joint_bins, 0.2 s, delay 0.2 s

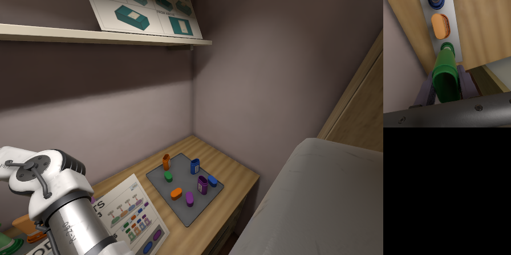R joints -1 108 -104 55 -68 89 151, 826 309 203, 0 0 -100, -99 12 0, 35. Torso joints 686. Base. Head -42 31. Camera 237 -60 652, 64 -58 -51, -67 -74 0

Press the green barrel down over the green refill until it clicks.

128 128 128 128 128 128 129 57 128 128 128 128 128 128
